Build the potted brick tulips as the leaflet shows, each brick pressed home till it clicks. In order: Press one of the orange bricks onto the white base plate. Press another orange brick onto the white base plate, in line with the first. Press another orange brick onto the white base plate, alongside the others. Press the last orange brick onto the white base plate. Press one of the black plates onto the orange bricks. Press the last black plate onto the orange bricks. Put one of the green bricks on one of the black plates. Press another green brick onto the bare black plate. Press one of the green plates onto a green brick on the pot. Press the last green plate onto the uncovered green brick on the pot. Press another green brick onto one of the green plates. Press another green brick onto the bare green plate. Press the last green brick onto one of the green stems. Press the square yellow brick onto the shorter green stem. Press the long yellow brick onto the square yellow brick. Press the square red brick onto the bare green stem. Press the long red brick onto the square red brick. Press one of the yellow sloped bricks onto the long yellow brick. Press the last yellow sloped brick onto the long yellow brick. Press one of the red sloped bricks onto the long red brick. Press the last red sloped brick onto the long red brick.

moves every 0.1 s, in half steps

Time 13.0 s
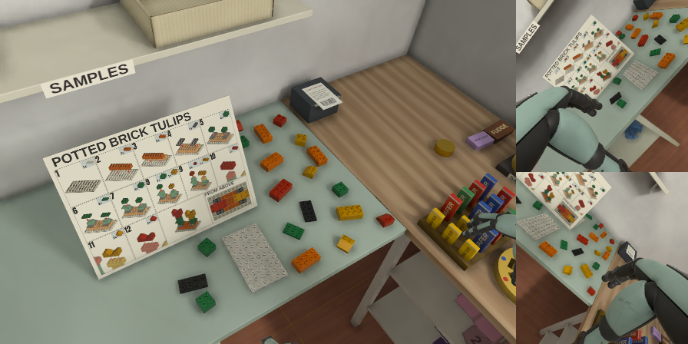C548 R601643334500600500453500588080t513490603i518589604m503590605e656652288 L518644285500600500547500412081t513510603i518411604m503410605e479634219

R500496498 L500498498
B502498504
B507494513
B514489525
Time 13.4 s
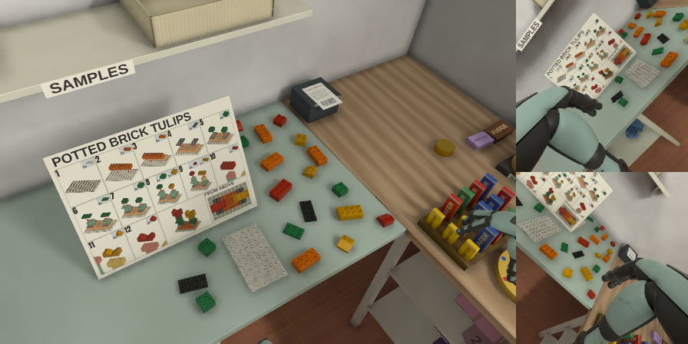C548 R598643336500600500450500587080t513490603i518589604m503590605e655652291 L516644284500600500550500413081t513510603i518411604m503410605e480634219

B521484536
L502498509 B528479547
B534475557
B538472565
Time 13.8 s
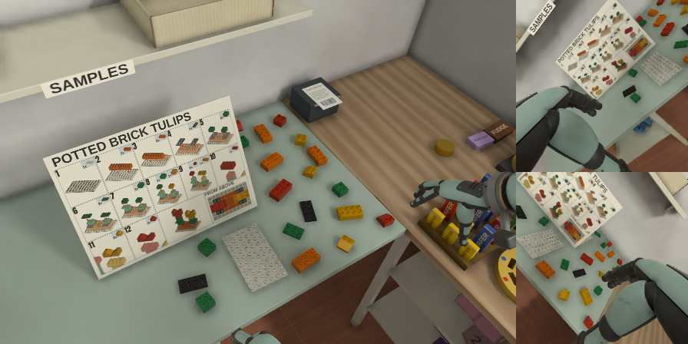C548 R581643353500600500437500578080t513490603i518589604m503590605e645652314 L508644289500600500563500422081t513510603i518411604m503410605e482633218

R499500502 B541470570
B542469573
B543468574
B543469573
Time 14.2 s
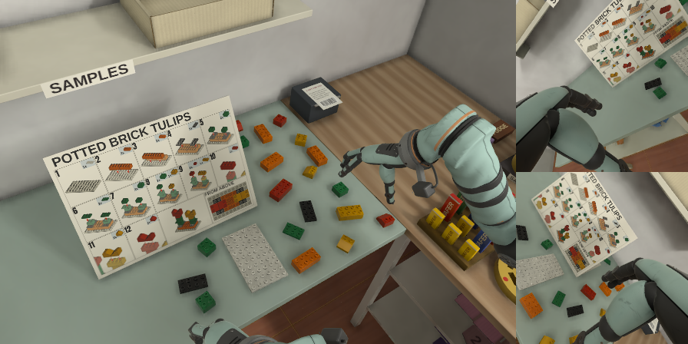C548 R552643371500600500421500562080t513490603i518589604m503590605e624652347 L496644292500600500579500438081t513510603i518411604m503410605e486633217

B541470570
B538472564
B534475557
B528479548
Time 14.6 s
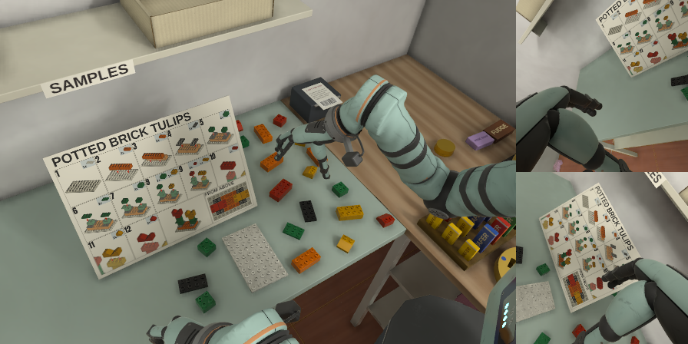C548 R524644382500600500411500545080t513490603i518589604m503590605e598652372 L484644294500600500589500455081t513510603i518411604m503410605e489633217

B521484537
B514489526
B508494514
hold
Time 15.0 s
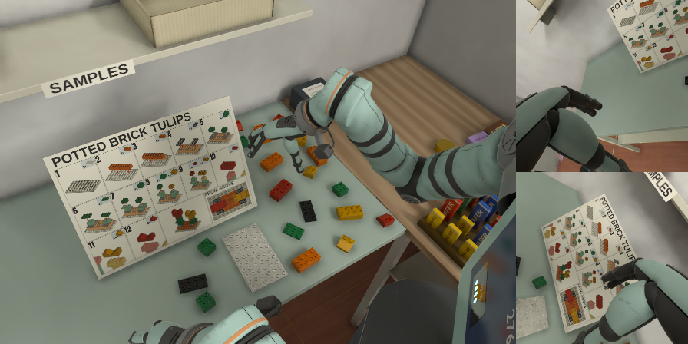C548 R514643383500600500408500539080t513490603i518589604m503590605e586652381 L480644292500600500592500461081t513510603i518411604m503410605e491633217

B500500501
B501499502
B502498503
B503498504
